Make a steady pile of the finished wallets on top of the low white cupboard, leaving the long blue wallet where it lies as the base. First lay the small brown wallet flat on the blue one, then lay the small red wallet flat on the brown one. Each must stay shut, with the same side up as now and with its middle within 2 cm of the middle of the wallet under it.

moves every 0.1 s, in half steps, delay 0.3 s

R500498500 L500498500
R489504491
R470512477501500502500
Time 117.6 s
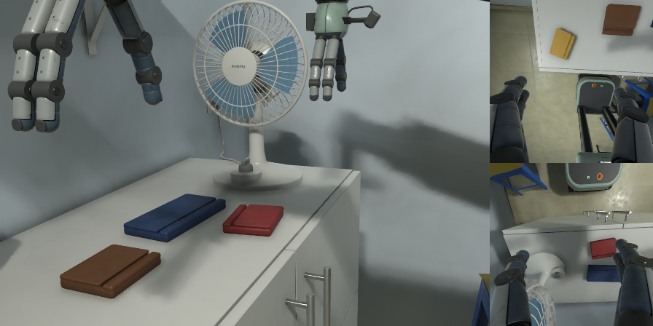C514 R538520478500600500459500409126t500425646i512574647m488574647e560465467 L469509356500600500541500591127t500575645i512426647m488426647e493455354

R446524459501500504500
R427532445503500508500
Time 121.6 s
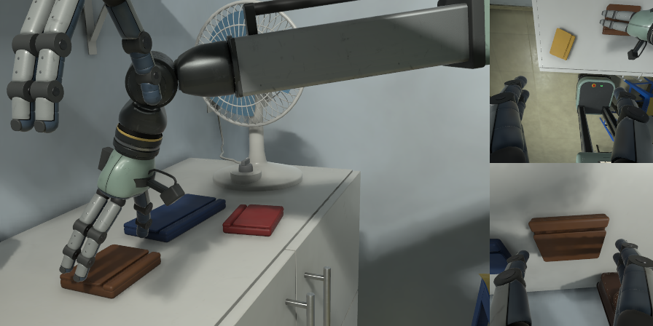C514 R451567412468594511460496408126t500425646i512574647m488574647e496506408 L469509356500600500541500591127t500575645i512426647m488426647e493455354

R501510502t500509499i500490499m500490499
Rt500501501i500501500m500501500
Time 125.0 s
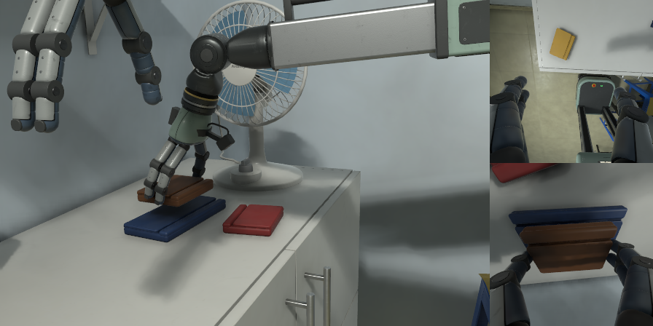C514 R467560465468594513453497412110t500435646i512562647m488562647e511500452 L469509356500600500541500591127t500575645i512426647m488426647e493455354

R501530502
R501522502
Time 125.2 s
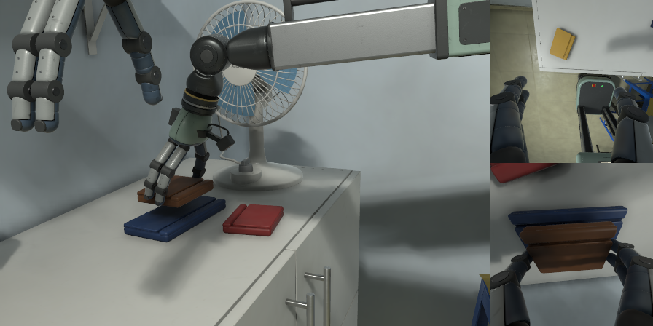C514 R467561465468594513453497412110t500435646i512562647m488562647e511501452 L469509356500600500541500591127t500575645i512426647m488426647e493455354

R501516502t500508502i500494501m500493501
Rt500503501i500498501m500498501
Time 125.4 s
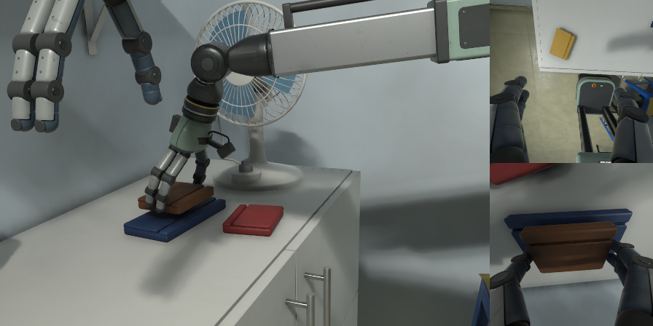C514 R467564466468594513453497412110t500435646i512562647m488562647e511503452 L469509356500600500541500591127t500575645i512426647m488426647e493455354

Rt500499500i500501500m500501500
Rt500497500i500503500m500503500
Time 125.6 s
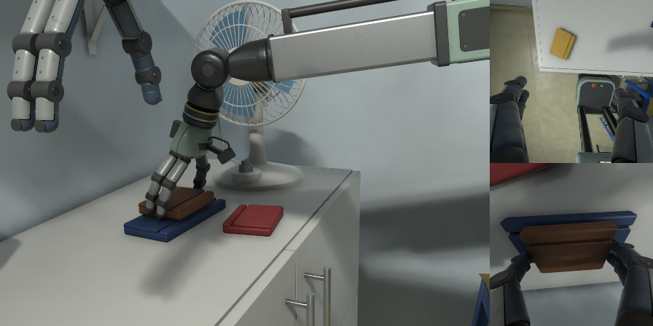C514 R467566466468594513453497412111t500435646i512562647m488562647e511505452 L469509356500600500541500591127t500575645i512426647m488426647e493455354

Rt500495500i500505500m500505500
Rt500492500i500509500m500509500
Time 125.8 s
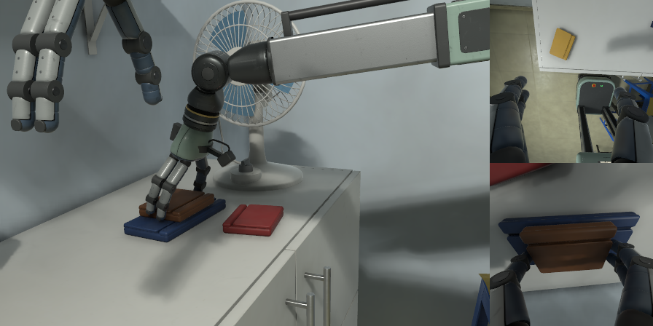C514 R467567466468594513453497412112t500434646i512563647m488563647e511506452 L469509356500600500541500591127t500575645i512426647m488426647e493455354

Rt500496500i500506500m500506500
hold
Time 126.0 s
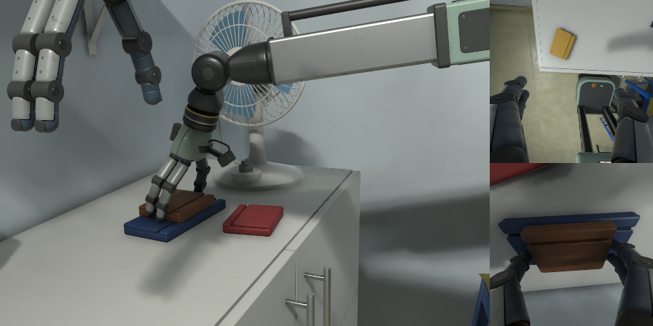C514 R467567466468594513453497412116t500432646i512565647m488565647e511507452 L469509356500600500541500591127t500575645i512426647m488426647e493455354

hold
hold
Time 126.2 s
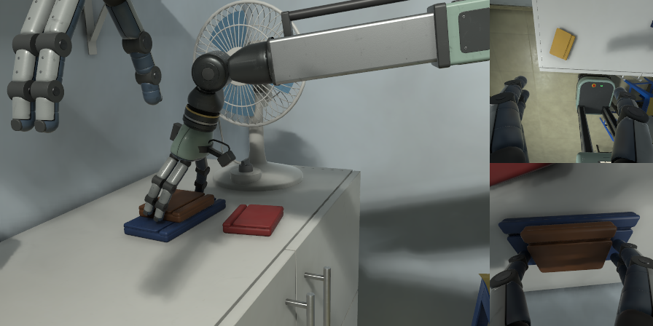C514 R467567466468594513453497412126t500426646i512571647m488571646e511506452 L469509356500600500541500591127t500575645i512426647m488426647e493455354

R503478501
R509456499
R529440493498496497500
R556440487496490491500t500502500i500499500m500499500
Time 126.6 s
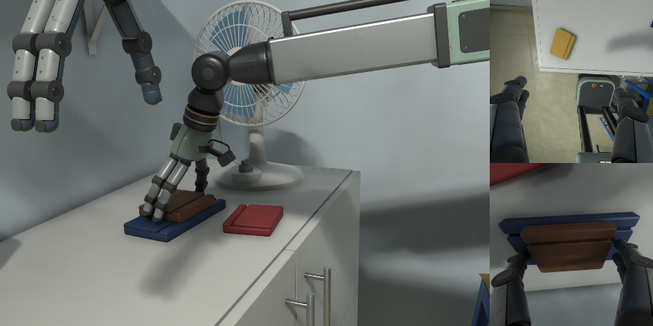C514 R467567466468594513453497412126t500427646i512572647m488572646e511506452 L469509356500600500541500591127t500575645i512426647m488426647e493455354

R583462481494484484500t500504501i500497501m500496501
R598486478493482483500t500502500i500498500m500498500
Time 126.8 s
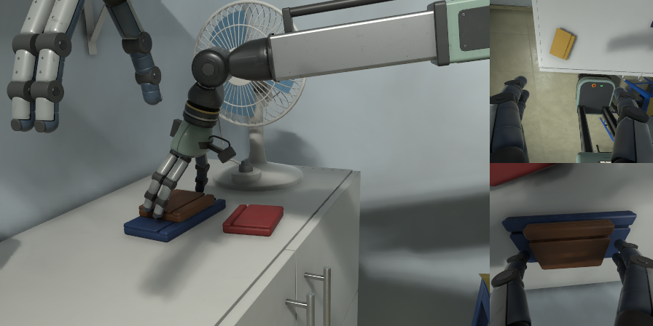C514 R467564466468594513453497412126t500427646i512572647m488572646e511504452 L469509356500600500541500591127t500575645i512426647m488426647e493455354

R607506477494480480500t500503501i500497501m500497501
R609514476494480480500t500499500i500501500m500501500
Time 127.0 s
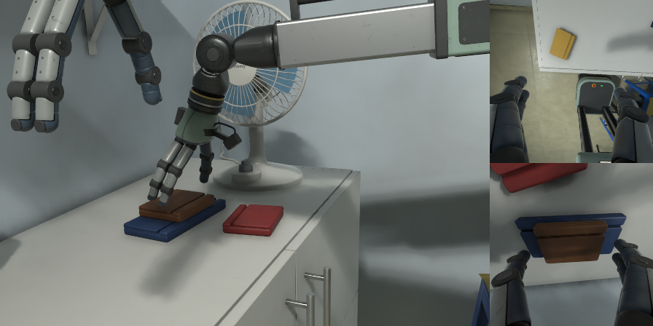C514 R471559465470595512455497411126t500427646i512572647m488572646e514499452 L469509356500600500541500591127t500575645i512426647m488426647e493455354

R603514477495482482500t500503501i500498501m500497501
R589514479494486484500t500507501i500495501m500494501
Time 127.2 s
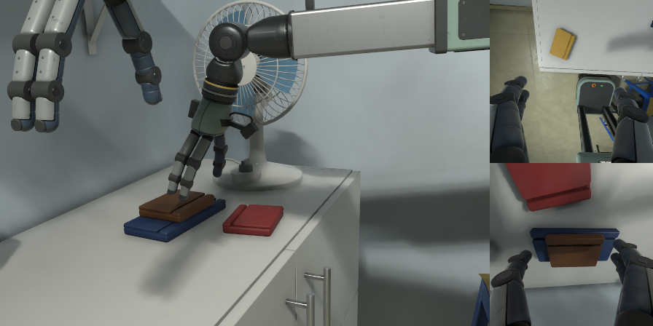C514 R480557463474596509460497408123t500430646i512570647m488569647e520497452 L469509356500600500541500591127t500575645i512426647m488426647e493455354

R559508487t500510502i500492502m500492502
Rt500497499i500502499m500503499
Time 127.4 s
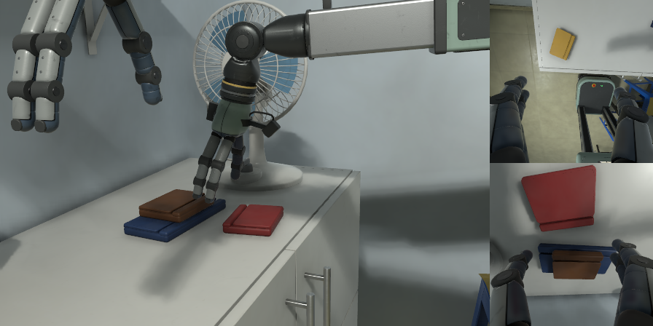C514 R490558460479598506466498406122t500430646i512569647m488569647e527497451 L469509356500600500541500591127t500575645i512426647m488426647e493455354

hold
R500498500t500493498
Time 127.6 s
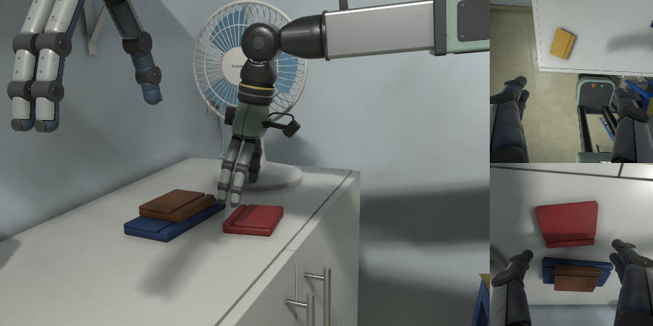C514 R498560458484599503470498405117t500433647i512568648m488567648e533497450 L469509356500600500541500591127t500575645i512426647m488426647e493455354

hold
R500500500
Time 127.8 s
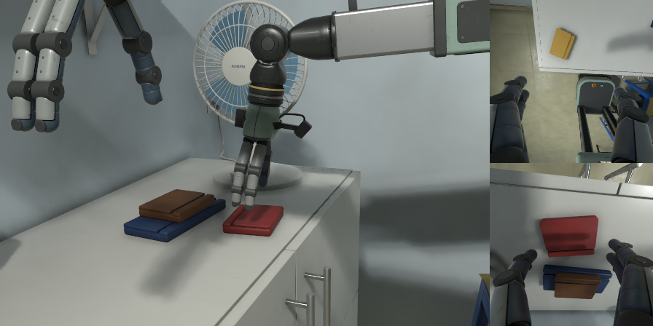C514 R502560458485599502472498404111t500436648i512565648m488564648e535498450 L469509356500600500541500591127t500575645i512426647m488426647e493455354

R500514500
R500528500502498499500
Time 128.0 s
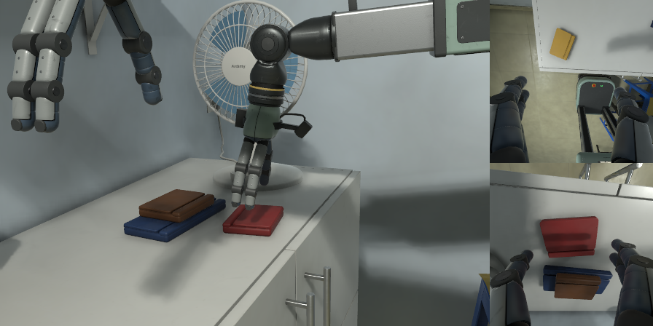C514 R502560458486599502472498404122t500430646i512569647m488569647e535498450 L469509356500600500541500591127t500575645i512426647m488426647e493455354

R500540500
R502544499
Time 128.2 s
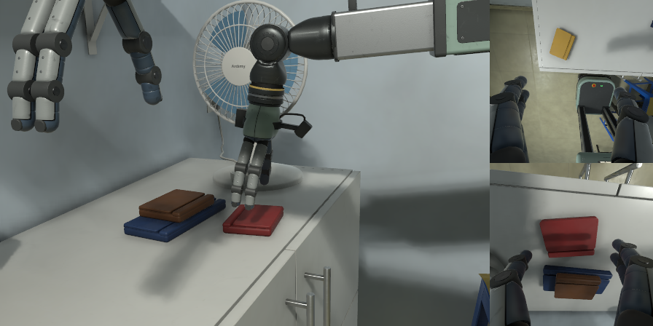C514 R502560458486599502472498404123t500430646i512569647m488569647e535498450 L469509356500600500541500591127t500575645i512426647m488426647e493455354

R502542499499500498500
R502536499t500506500i500495500m500495500
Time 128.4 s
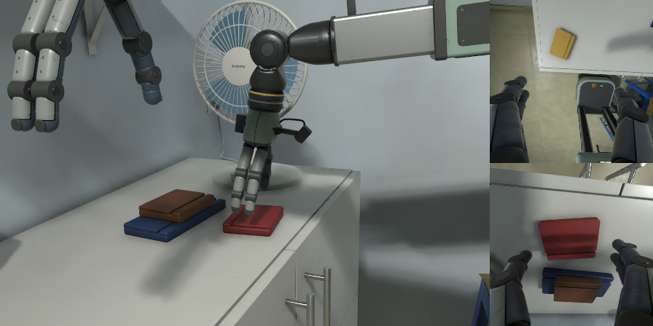C514 R502563458486599502472498404123t500429646i512569647m488569647e535500450 L469509356500600500541500591127t500575645i512426647m488426647e493455354

R500526500t500513500i500489500m500489500
R500518500i500489500m500489500
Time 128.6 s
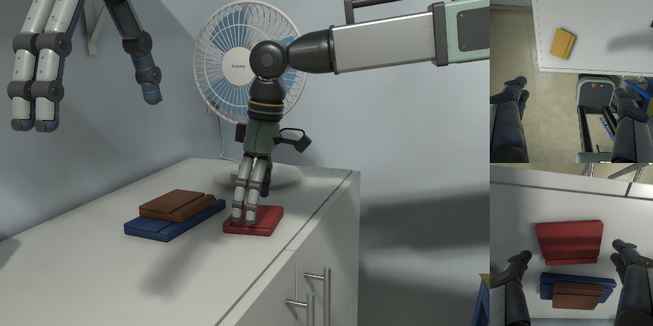C514 R502567458486599503472499404123t500429645i512569647m488569647e534503450 L469509356500600500541500591127t500575645i512426647m488426647e493455354

R501510502t500508500i500490500m500489500
Rt500494500i500501500m500501500
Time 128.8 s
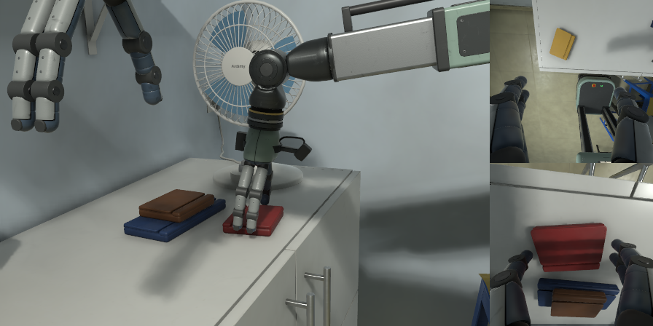C514 R502571457487599502472498404116t500433646i512566647m488566647e534506450 L469509356500600500541500591127t500575645i512426647m488426647e493455354

R501502502t500498501i500499500m500499500
Rt500505502i500497501m500497501
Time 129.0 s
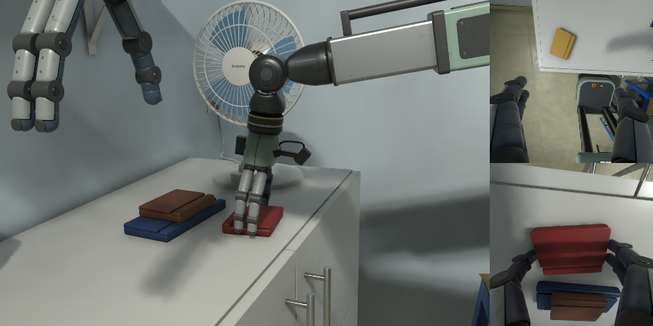C514 R502572457487599502472498404102t500440645i512559647m488559647e534507450 L469509356500600500541500591127t500575645i512426647m488426647e493455354

Rt500512502i500490501m500490501
Rm500490501
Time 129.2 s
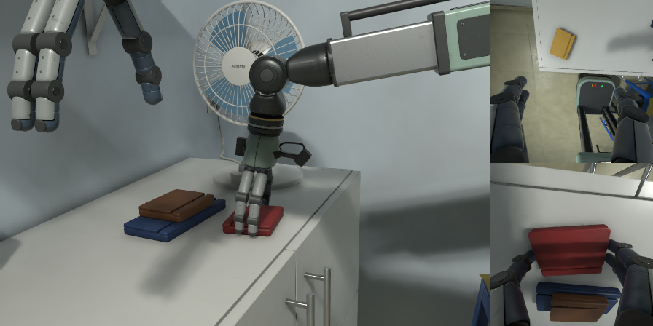C514 R502573457487599502472498404105t500437646i512559647m488559647e534508450 L469509356500600500541500591127t500575645i512426647m488426647e493455354

Rt500509500i500491500
R500494500t500510500
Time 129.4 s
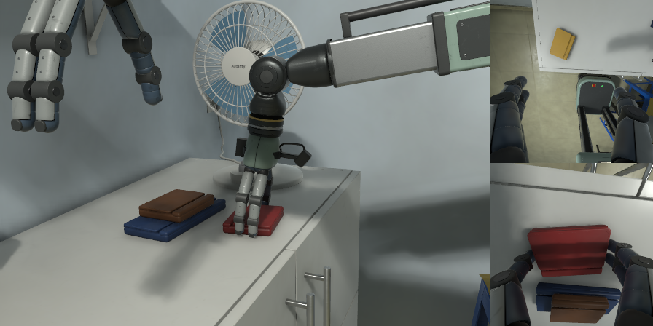C514 R502573458487599502472498404102t500439647i512558647m488558647e534508450 L469509356500600500541500591127t500575645i512426647m488426647e493455354

R500476500
R498450501t500510501
R488422503501506502500
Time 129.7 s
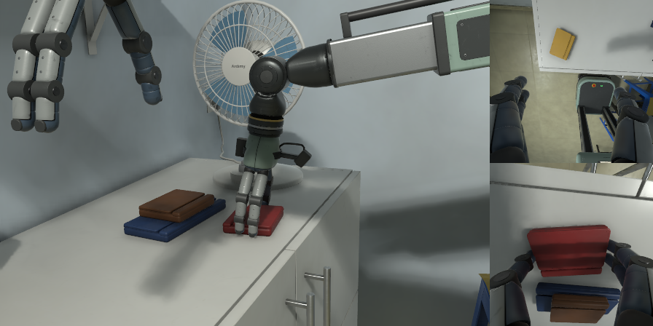C514 R502573457487599502472498404101t500439646i512557647m488557647e534508450 L469509356500600500541500591127t500575645i512426647m488426647e493455354

R469404508501512502500
R436418516500516500500
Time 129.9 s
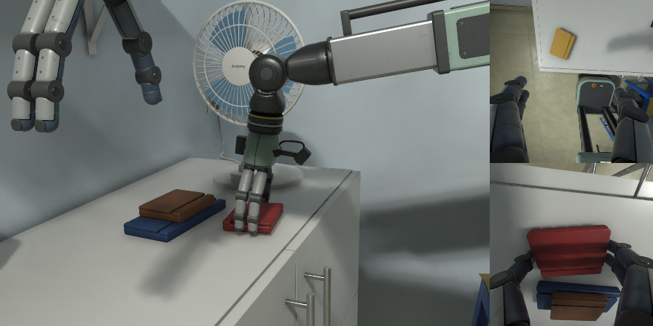C514 R502571457487599502472498404100t500439646i512557647m488557647e534507450 L469509356500600500541500591127t500575645i512426647m488426647e493455354

R406444524500520500500
R383474530500520500500
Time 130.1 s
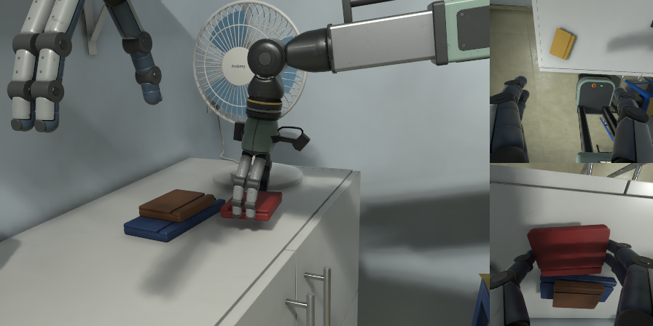C514 R501564458486599503470499404100t500439646i512557647m488557647e533502450 L469509356500600500541500591127t500575645i512426647m488426647e493455354

R374492531498520501500
R380500529498518501500
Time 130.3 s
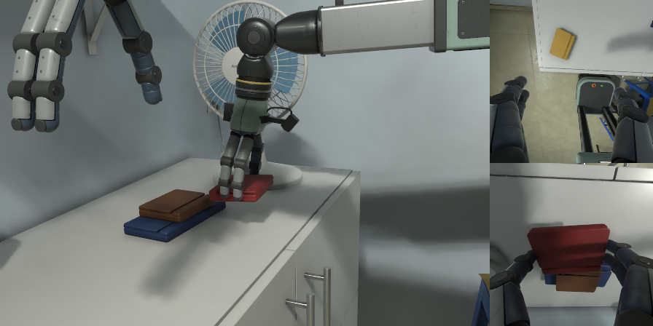C514 R495556459487599503466499406101t500439646i512556647m488557647e529496451 L469509356500600500541500591127t500575645i512426647m488426647e493455354

R395502527499516503500
R430500518501510502500
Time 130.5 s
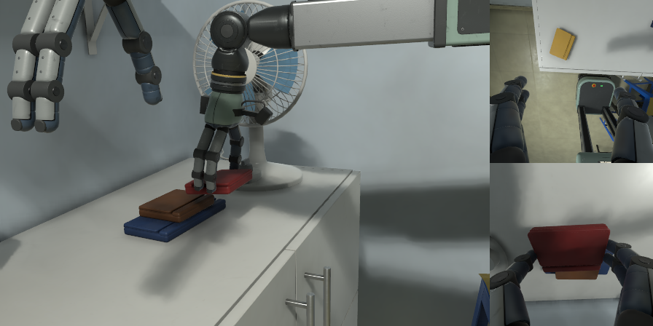C514 R484555462487599504460499409101t500439646i512557647m488557647e519493453 L469509356500600500541500591127t500575645i512426647m488426647e493455354

hold
hold
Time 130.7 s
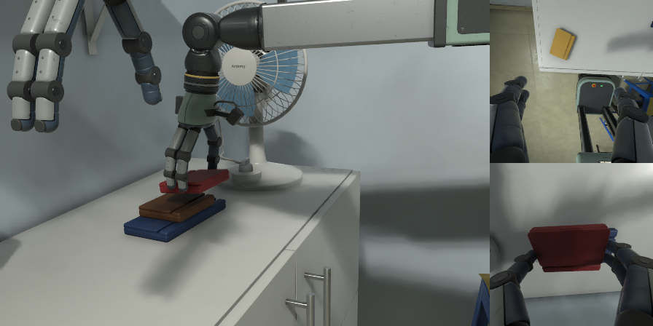C514 R473555464487599504455498411101t500439646i512557647m488557647e508493455 L469509356500600500541500591127t500575645i512426647m488426647e493455354

hold
hold
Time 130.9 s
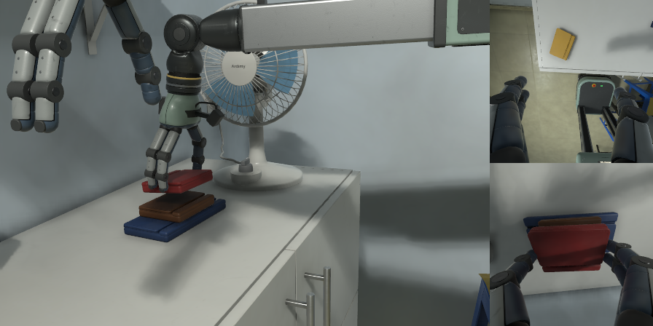C514 R467555466487599505452498412101t500439646i512557647m488557647e500494457 L469509356500600500541500591127t500575645i512426647m488426647e493455354

hold
R504508499504500509500
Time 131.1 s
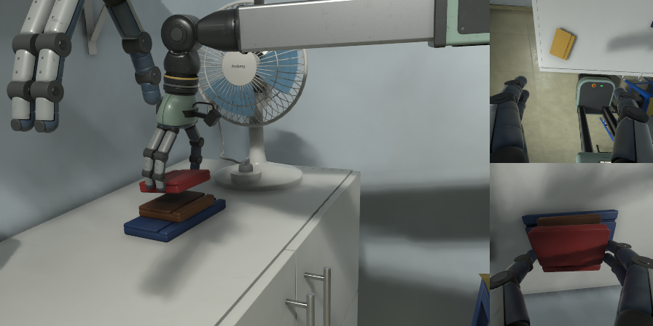C514 R467555466487599505452498412101t500439646i512557647m488557647e499494457 L469509356500600500541500591127t500575645i512426647m488426647e493455354

R506520498509500518500
R506528498512500521500
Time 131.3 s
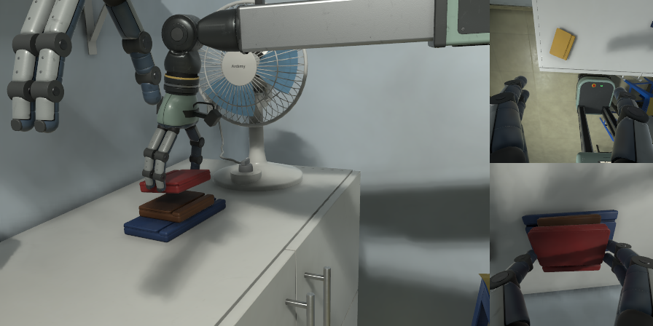C514 R467555466487599505452498412101t500439646i512557647m488557647e499494457 L469509356500600500541500591127t500575645i512426647m488426647e493455354

R503526498509500518500
R502520499
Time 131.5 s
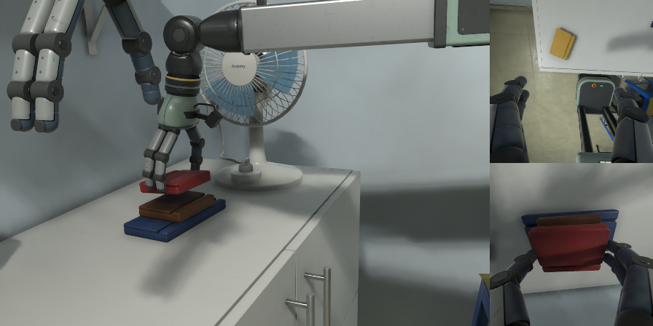C514 R467556466484599506452498412101t500439646i512557647m488557647e500494457 L469509356500600500541500591127t500575645i512426647m488426647e493455354

R502516499503500505500t500508501i500494501m500494500
Rt500503500i500498500m500498500
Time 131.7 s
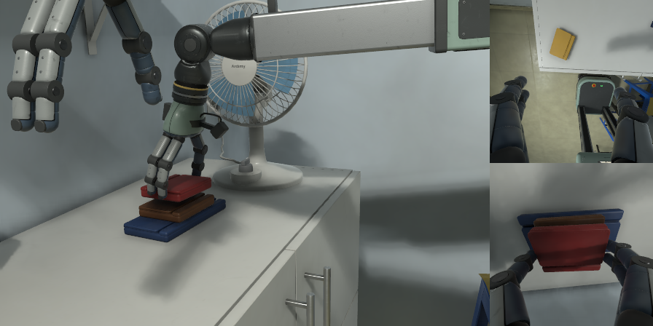C514 R467559466478597510452498412101t500439646i512557647m488557647e504497455 L469509356500600500541500591127t500575645i512426647m488426647e493455354

Rt500499500i500501500m500501500
Rt500497500i500503500m500503500
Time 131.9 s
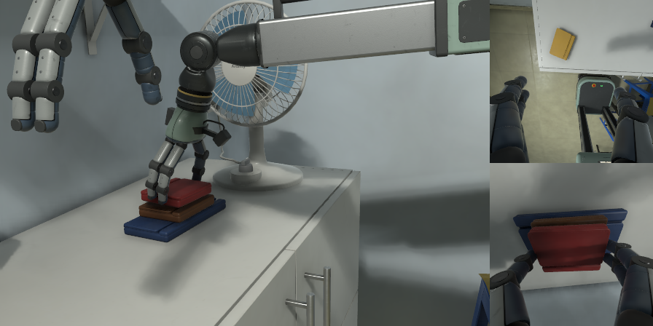C514 R467561466475596511452498412101t500439646i512557647m488557647e507500453 L469509356500600500541500591127t500575645i512426647m488426647e493455354

Rt500495500i500505500m500505500
Rt500492500i500510500m500510500
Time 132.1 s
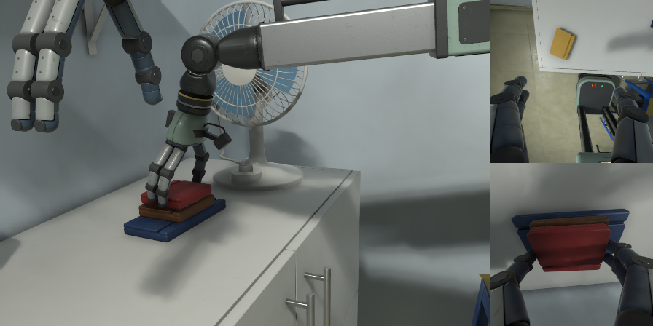C514 R467561466475596512452498412102t500438645i512557647m488557647e507501453 L469509356500600500541500591127t500575645i512426647m488426647e493455354

Rt500495500i500508500m500508500
Rt500498500
